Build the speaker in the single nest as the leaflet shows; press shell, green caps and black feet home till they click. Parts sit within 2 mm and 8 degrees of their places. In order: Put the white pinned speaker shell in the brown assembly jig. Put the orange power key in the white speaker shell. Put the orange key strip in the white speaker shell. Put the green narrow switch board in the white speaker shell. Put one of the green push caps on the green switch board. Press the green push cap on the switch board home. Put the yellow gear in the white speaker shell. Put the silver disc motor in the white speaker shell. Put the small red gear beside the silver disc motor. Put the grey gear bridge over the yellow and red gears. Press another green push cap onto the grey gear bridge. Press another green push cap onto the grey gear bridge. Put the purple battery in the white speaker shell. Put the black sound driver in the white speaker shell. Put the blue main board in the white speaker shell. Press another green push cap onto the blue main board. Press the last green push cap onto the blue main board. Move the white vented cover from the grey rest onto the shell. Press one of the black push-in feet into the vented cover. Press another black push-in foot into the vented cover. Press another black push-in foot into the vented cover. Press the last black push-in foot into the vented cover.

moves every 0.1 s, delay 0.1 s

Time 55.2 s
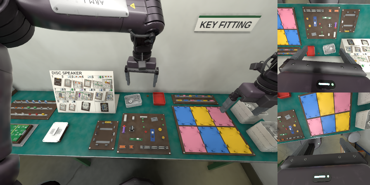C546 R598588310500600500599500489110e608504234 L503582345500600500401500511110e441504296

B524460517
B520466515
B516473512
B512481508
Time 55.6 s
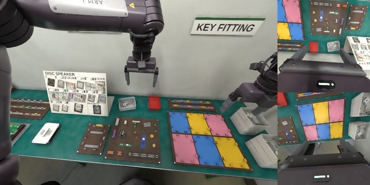C546 R597588309500600500599500489110e609503234 L502582345500600500401500511110e441504296

B507489505
hold
hold
hold
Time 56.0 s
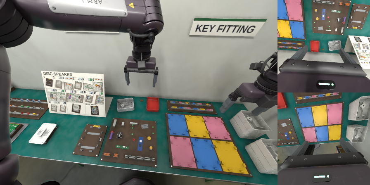C546 R597588309500600500599500489110e611503236 L502582345500600500401500511110e442504297

hold
hold
hold
hold
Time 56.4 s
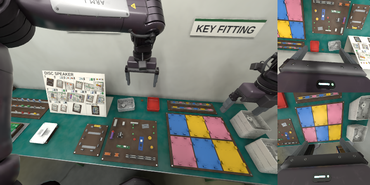C546 R598588310500600500599500489110e611504236 L503582345500600500401500511110e444504297

hold
hold
hold
L497501501500509500500
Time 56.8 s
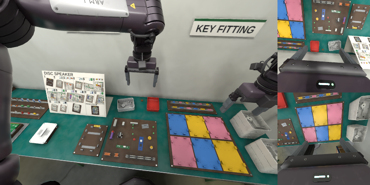C546 R598588310500600500599500489110e612504236 L503582345500600500401500511110e444504297

L495504504500519500500
L493508506500530500500
L490511507500538500500
L489514509500543500500e502498498
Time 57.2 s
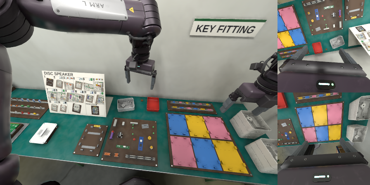C546 R598588310500600500599500489110e611504236 L500586348499600500414500551110e443504297

L488516510500546499500
L489518509500547499500e499507506
L489519509500547500500e497514511
L488521510501548500500e496517513
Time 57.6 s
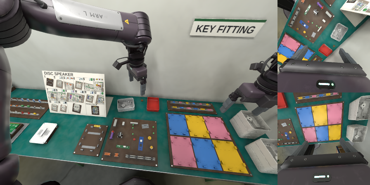C546 R598588310500600500599500489110e612504236 L497593352500600500459500591110e443504298

L488522510501548500500e495518514
L489522510500547500500e497518513
L489522510500547500500e499518512
L489524509500548500500e498519511
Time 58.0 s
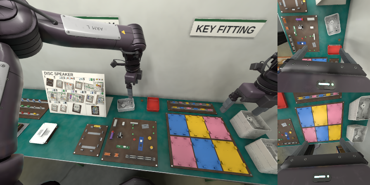C546 R598588310500600500599500489110e612504236 L492603357500600500530500596110e441511303

L489524509500548500500e497522512
L489525510500547499500e497522511
L488525510501547499500e499520510
L488526510501548500500e500521510
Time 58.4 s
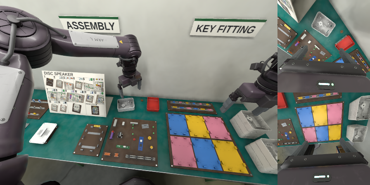C546 R598588310500600500599500489110e612504236 L487614362500600499585500552110e439520307

L489526510501548500500e500523510
L489527509500547500500e500525509
L489528510500547500500e501525508
L489529510501548500500e501526508
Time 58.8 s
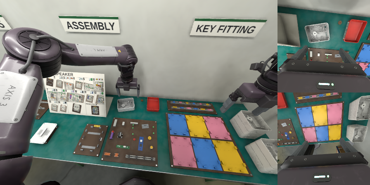C546 R598588310500600500599500489110e612504236 L483626366500600500598500483110e438529311

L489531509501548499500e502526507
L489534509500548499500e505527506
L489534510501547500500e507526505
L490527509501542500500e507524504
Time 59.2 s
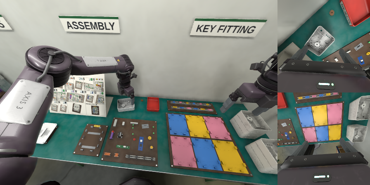C546 R598588310500600500599500489110e612504236 L478642372500600500555500417110e438542314

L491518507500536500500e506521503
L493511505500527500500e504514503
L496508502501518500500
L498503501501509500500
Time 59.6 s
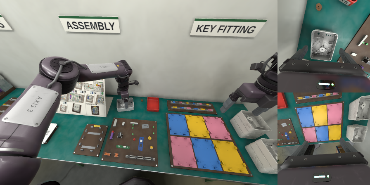C546 R598588310500600500599500489110e612504236 L475648374500600500518500402110e439548315

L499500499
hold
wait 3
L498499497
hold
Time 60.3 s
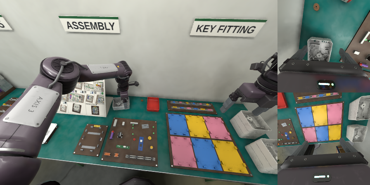C546 R598588310500600500599500489110e612504236 L475649375500600501514501401110e439548315

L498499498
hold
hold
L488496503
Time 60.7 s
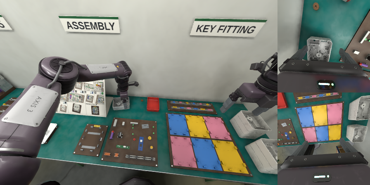C546 R598588310500600500599500489110e612504236 L475649374500600501514501401110e439548315

L478494506500501499500e492505499
L476498506500502499500
L481504504
L489504502
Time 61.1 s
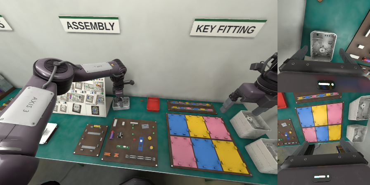C546 R598588310500600500599500489110e612504236 L467648377501600501512501401110e435548315

hold
hold
hold
hold
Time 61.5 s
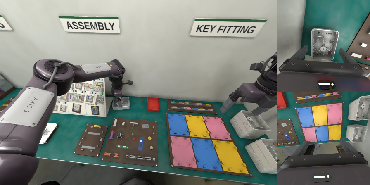C546 R598588310500600500599500489110e612504236 L466649378501600501512500401110e434549315

hold
L499508498
L500517498
L499518499
L499514499
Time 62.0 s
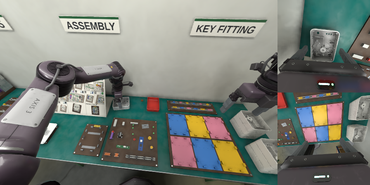C546 R598588310500600500599500489110e612504236 L466653378501600501512501401110e435552315

L499509499
L499504498
hold
L499500498500500500460
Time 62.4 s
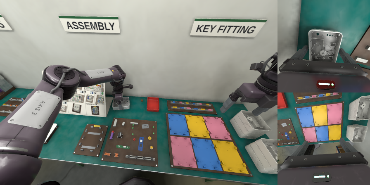C546 R598588310500600500599500489110e612504236 L466657378500600501512500401110e437555315

L499500499500500500460
L499499499500500500460
hold
L499499498
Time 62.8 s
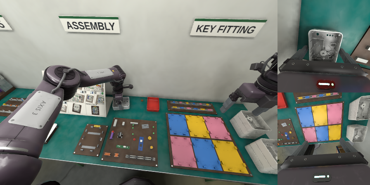C546 R598588310500600500599500489110e612504236 L466657378500600500512500401110e437555315

L499499498500500500460
L499499498500500500490
L499499498500500500490
L499499499500500500490
hold
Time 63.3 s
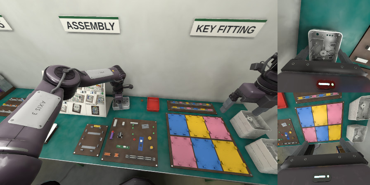C546 R598588310500600500599500489110e612504236 L466657378500600500512500401094e437555315

hold
hold
L499499498
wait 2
L499493498
L499486497
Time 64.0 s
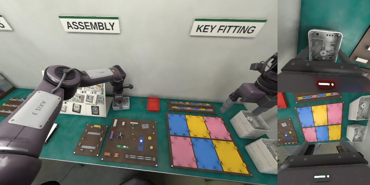C546 R598588310500600500599500489110e612504236 L466657378500600500512500401094e437555315

L500477488500496500500
L501471476500490500500
L502478464500485500500
L503490454500481500500
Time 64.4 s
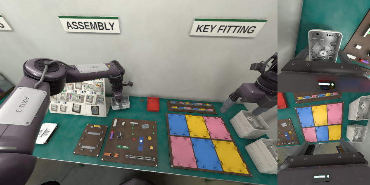C546 R598588309500600500599500489110e612504236 L466647371500600501522501402094e430548314

L504497448500478499500
L505499445499476499500
L504500443499476500500
L501500444499476500500
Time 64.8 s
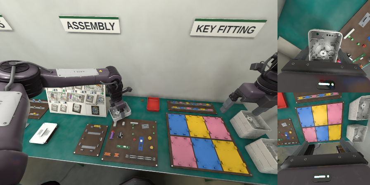C546 R598588310500600500599500489110e612504236 L469646348500600501553501415094e414547309

L491499446499476500500
L479499450499476500500e469503481
L465500459500476499500e463501473
L455500469500476499500
